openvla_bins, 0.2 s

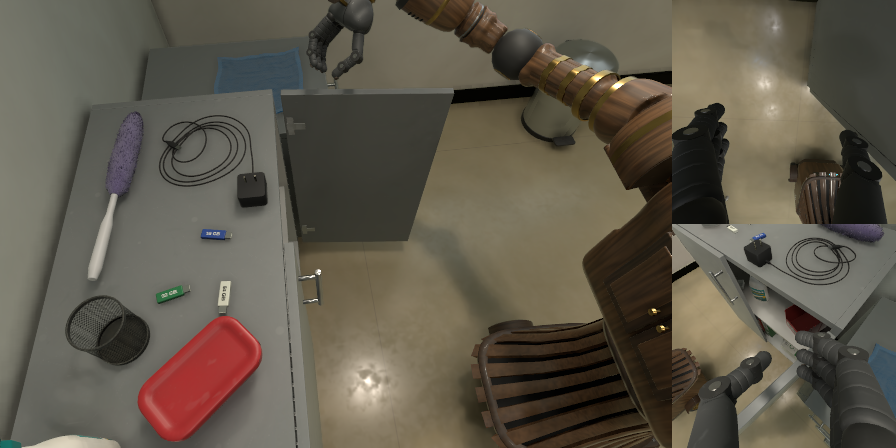R -16 -334 873, -45 85 29, -79 -52 31, 28, tips 0 -24 145, 23 22 146, 0 22 147, -23 22 147. L -70 600 627, 0 51 86, -9 -86 51, 126, tips 0 76 145, 23 -74 147, 0 -74 147, -23 -74 147. Camera 1006, 0 -51 -86

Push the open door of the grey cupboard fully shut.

139 111 159 130 128 128 61 128 128 128 128 128 128 128 128 128 128 128 128 128 128 128 128 128 128 255 128 128 128 128 128 128 128 128 128 128 128 128
